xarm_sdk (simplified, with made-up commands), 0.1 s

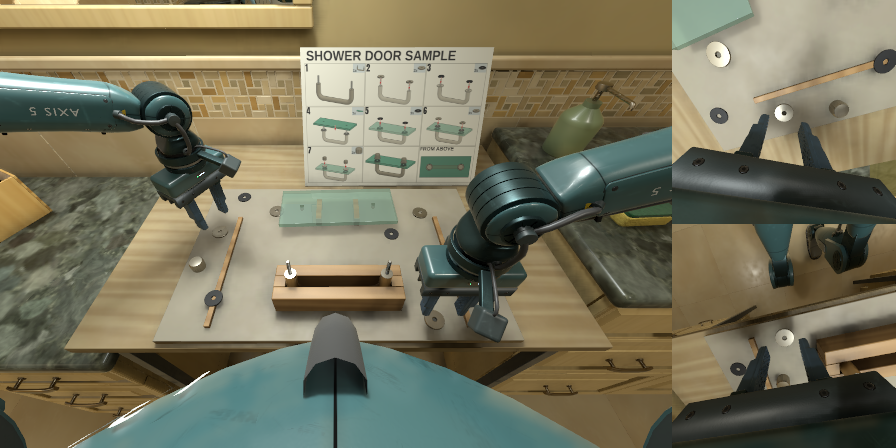R 292 -161 64, -1 0 -100, 0 100 0, 42. L 481 241 65, 0 0 -100, -86 50 0, 42. Base. Head 0 48. Camera 108 0 451, 67 0 -74, 0 -100 0
right.set_servo_cartesian([291.8, -161.3, 64.4, -179.9, -0.4, 179.9])
right.set_gripper_position(322)
left.set_servo_cartesian([481.1, 241.0, 65.4, 179.9, 0.0, -120.2])
left.set_gripper_position(322)
base.move(0.0, 0.0, 0.0)
head.move(-0.1, 47.9)

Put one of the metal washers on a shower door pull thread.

right.set_servo_cartesian([291.8, -161.1, 64.5, -179.9, -0.4, 179.9])
left.set_servo_cartesian([481.4, 240.8, 63.2, 179.8, -0.1, -119.8])
base.move(-0.2, 0.0, 0.0)
